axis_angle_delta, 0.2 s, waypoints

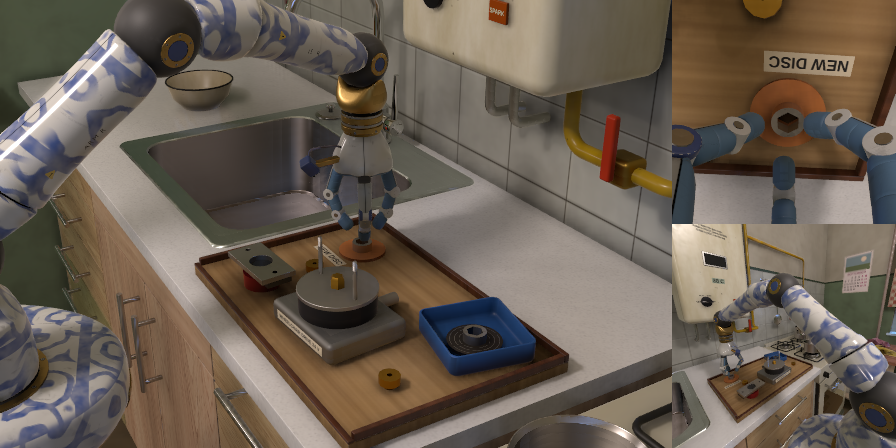R 584 222 63, 0 0 -100, 17 99 0, 34, tips 0 -25 146, 22 13 146, -22 13 147. Base. Camera 308 -961 660, 17 88 -44, 98 -20 -2

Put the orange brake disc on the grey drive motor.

position: -0.2 0.3 -1.1; gripper: 3.4; thumb: 0.0 0.0 0.0; index: 0.0 0.0 0.0; middle: 0.0 0.0 0.0
